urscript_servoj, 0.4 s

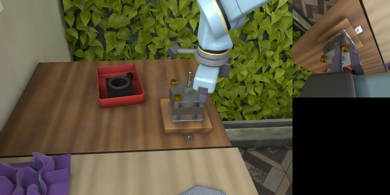R joints -9 42 -58 114 31 60 113, 448 -236 106, 0 1 -100, 40 92 1, 15. Torso joints 461. Camera 618 214 463, -5 -77 -63, -100 6 1
servoj([-0.1614, 0.7330, -1.0111, 1.9892, 0.5341, 1.0532, 1.9690])
rq_move(200)
set_torso([0.461])

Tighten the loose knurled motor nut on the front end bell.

servoj([-0.2579, 0.8479, -1.1957, 2.0076, 0.6423, 1.1975, 2.4636])
rq_move(255)
